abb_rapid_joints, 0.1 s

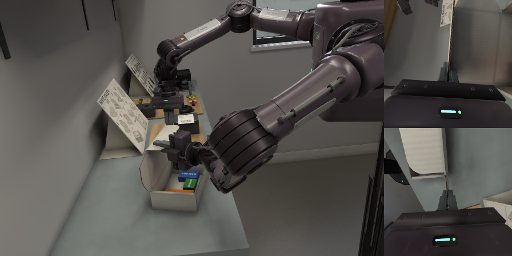R joints 104 22 -126 64 -60 32 47, 616 -169 1037, -1 16 -99, 100 0 -1, 2. L joints 69 38 -124 100 58 -31 -26, 591 42 1067, 91 -42 -3, -3 0 -100, 2. Torso joints 847. Base. Camera 267 874 1476, 23 -90 -38, -97 -21 -8
T_ROB_R: MoveAbsJ [104.1,21.7,-126.3,64.3,-59.8,32.0,46.9], vmax, fine, tool0;
T_ROB_R: g_MoveTo 1.8;
T_ROB_L: MoveAbsJ [69.0,37.6,-123.6,100.3,57.6,-30.7,-26.5], vmax, fine, tool0;
T_ROB_L: g_MoveTo 2.3;
Set_torso [847.5];
Set_base [0.0,0.0,0.0];

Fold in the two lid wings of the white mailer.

T_ROB_R: MoveAbsJ [104.0,21.6,-126.4,63.9,-59.9,32.6,46.5], vmax, fine, tool0;
T_ROB_R: g_MoveTo 0.0;
T_ROB_L: MoveAbsJ [70.1,38.6,-122.9,101.8,54.2,-32.0,-24.4], vmax, fine, tool0;
T_ROB_L: g_MoveTo 0.0;
Set_base [0.0,-0.1,0.0];
